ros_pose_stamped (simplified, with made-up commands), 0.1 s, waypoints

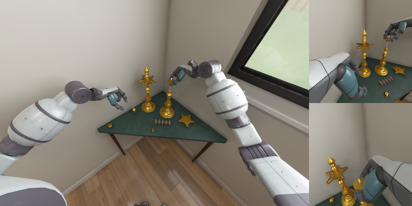R 752 -50 356, -5 63 -78, 100 9 1, 27, tips 21 25 153, 22 89 154, 8 56 78. L 567 248 293, -3 -47 -88, -100 8 -1, 26, tips 22 -26 153, 22 -90 155, 9 -55 92. Base. Head 6 48. Camera 135 8 805, 67 7 -74, 10 -100 0
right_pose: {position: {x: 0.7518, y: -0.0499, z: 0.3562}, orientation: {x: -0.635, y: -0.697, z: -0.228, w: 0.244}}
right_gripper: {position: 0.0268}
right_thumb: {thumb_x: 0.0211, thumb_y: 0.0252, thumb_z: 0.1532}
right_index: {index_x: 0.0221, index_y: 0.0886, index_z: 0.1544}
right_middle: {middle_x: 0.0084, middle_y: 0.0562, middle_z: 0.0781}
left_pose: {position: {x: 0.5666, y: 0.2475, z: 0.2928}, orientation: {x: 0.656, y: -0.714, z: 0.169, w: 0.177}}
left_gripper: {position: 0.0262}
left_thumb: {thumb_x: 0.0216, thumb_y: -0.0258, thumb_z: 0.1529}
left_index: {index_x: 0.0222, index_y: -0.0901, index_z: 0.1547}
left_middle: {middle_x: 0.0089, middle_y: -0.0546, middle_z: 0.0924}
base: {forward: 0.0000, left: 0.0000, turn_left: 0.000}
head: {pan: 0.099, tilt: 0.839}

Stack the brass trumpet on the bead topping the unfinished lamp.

right_pose: {position: {x: 0.7519, y: -0.0503, z: 0.3096}, orientation: {x: -0.638, y: -0.693, z: -0.230, w: 0.245}}
right_gripper: {position: 0.0109}
right_thumb: {thumb_x: 0.0233, thumb_y: 0.0468, thumb_z: 0.1490}
right_index: {index_x: 0.0251, index_y: 0.0677, index_z: 0.1495}
right_middle: {middle_x: 0.0085, middle_y: 0.0563, middle_z: 0.0780}
left_pose: {position: {x: 0.5665, y: 0.2477, z: 0.2928}, orientation: {x: 0.656, y: -0.714, z: 0.169, w: 0.177}}
left_gripper: {position: 0.0261}
left_thumb: {thumb_x: 0.0215, thumb_y: -0.0255, thumb_z: 0.1529}
left_index: {index_x: 0.0219, index_y: -0.0901, index_z: 0.1542}
left_middle: {middle_x: 0.0089, middle_y: -0.0547, middle_z: 0.0915}
base: {forward: 0.0000, left: -0.0004, turn_left: -0.001}
head: {pan: 0.086, tilt: 0.839}
